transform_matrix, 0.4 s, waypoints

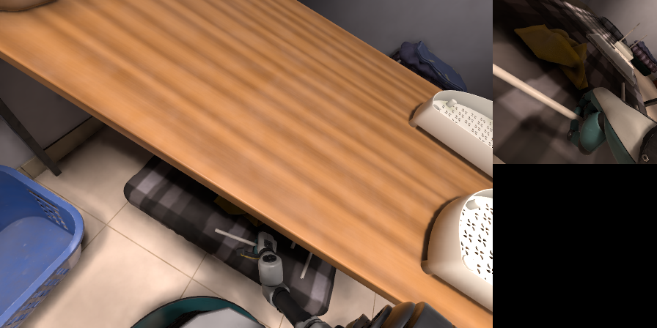R 279 -417 115, 0 0 -100, 62 -78 0, 1, tips 17 35 105, 19 57 107, 7 44 63, -10 41 58, -20 38 54. Base. Head -36 35. Camera 298 -55 1022, 29 -49 -82, -51 -81 29
matrix: 0.781 0.625 0.003 0.279 0.625 -0.781 0.003 -0.417 0.004 -0.001 -1.000 0.115; gripper: 0.001; thumb: 0.017 0.035 0.105; index: 0.019 0.057 0.107; middle: 0.007 0.044 0.063; ring: -0.010 0.041 0.058; little: -0.020 0.038 0.054
base: 0.000 0.000 0.000
head: -0.635 0.604

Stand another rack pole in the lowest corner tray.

matrix: 0.770 0.639 -0.003 0.277 0.639 -0.770 0.000 -0.418 -0.003 -0.002 -1.000 0.164; gripper: 0.000; thumb: 0.019 0.050 0.096; index: 0.022 0.041 0.097; little: -0.019 0.038 0.055
